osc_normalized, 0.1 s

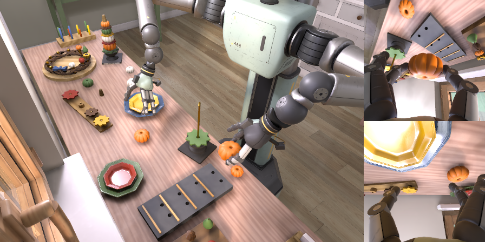R 535 -264 93, 55 2 -84, -5 100 -1, 106, tips 0 -63 145, 23 103 129, 0 61 147, -23 103 129. L 497 248 200, 29 -46 -84, 85 53 0, 68, tips 0 46 145, 23 -78 145, 0 -40 147, -23 -78 145. Base. Camera 977 560 839, -48 -55 -68, -75 66 -1

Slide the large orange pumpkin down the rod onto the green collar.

[0.063, -0.135, -0.007, -0.007, -0.010, -0.111, -0.69, 0.000, 0.000, 0.000, 0.000, 0.000, 0.000, 0.000, 0.000, 0.000, 0.000, 0.000, 0.000, -0.028, -0.121, 0.080, 0.000, 0.000, 0.000, 0.15, 0.000, 0.000, 0.000, 0.000, 0.000, 0.000, 0.000, 0.000, 0.000, 0.000, 0.000, 0.000, 0.000, 0.000, 0.000]
